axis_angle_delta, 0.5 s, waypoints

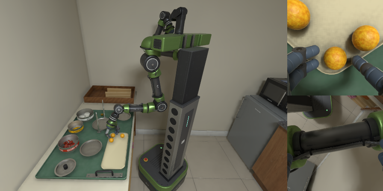R 276 -197 1513, 0 0 -100, 100 0 0, 126, tips 0 -75 146, 12 74 147, -12 74 147. L 187 501 856, 1 0 -100, -7 100 0, 48, tips 0 33 146, 12 -32 147, -12 -32 147. Base. Camera -605 895 1697, 65 -59 -48, -66 -75 3

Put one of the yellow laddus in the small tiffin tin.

right position: 0.0 0.0 0.0
left position: 0.0 0.0 -0.1; rotation: 0.09 0.77 0.64 0.8; gripper: 3.5; thumb: 0.0 -0.8 0.0; index: 0.0 0.8 0.0; middle: 0.0 0.8 0.0
base: 0.0 0.0 0.0
